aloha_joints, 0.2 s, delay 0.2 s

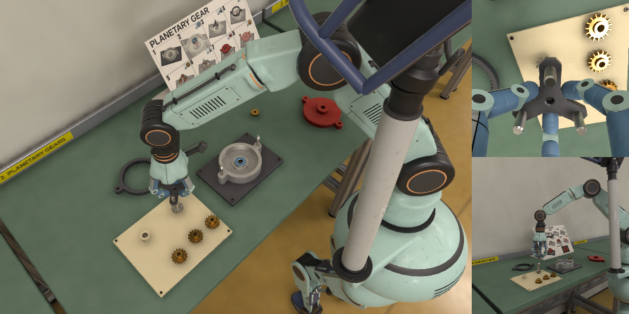R joints -57 32 88 -8 55 -88, 291 464 139, 0 1 -100, -86 52 0, 28, tips 0 -22 146, 19 11 146, -19 11 146. Torso joints 280. Base. Camera -216 600 969, 49 -31 -81, -54 -84 -1
[-0.999, 0.561, 1.540, -0.134, 0.961, -1.528, 0.20, 0.000, -0.022, 0.146, 0.019, 0.011, 0.146, -0.019, 0.011, 0.146, 0.280, 0.000, 0.000, 0.000]

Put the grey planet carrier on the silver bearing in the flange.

[-0.864, 0.381, 1.793, -0.126, 0.883, -1.537, 0.09, 0.000, -0.007, 0.139, 0.000, -0.001, 0.135, -0.001, 0.001, 0.136, 0.280, 0.000, 0.000, 0.000]
